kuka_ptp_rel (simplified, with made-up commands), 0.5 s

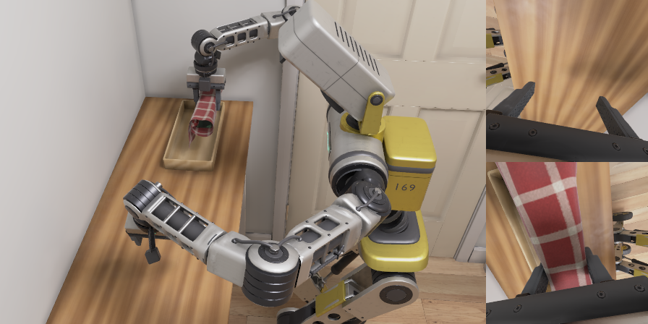R joints 122 53 -118 94 -72 88 -56, 463 -298 132, 0 0 -100, -100 -3 0, 52. L joints 114 55 -112 92 -61 77 -57, 474 242 115, 1 -32 -95, 100 1 0, 102. Torso joints 318. Base. Camera 213 934 952, 9 -76 -64, -99 -11 0

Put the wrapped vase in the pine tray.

R: PTP_REL {A1 -0.04, A2 0.21, A3 -0.03, A4 -0.04, A5 -0.11, A6 0.00, A7 -0.21}
R: GRIP(42.4)
L: PTP_REL {A1 0.04, A2 -0.02, A3 0.01, A4 0.02, A5 0.00, A6 0.02, A7 0.05}
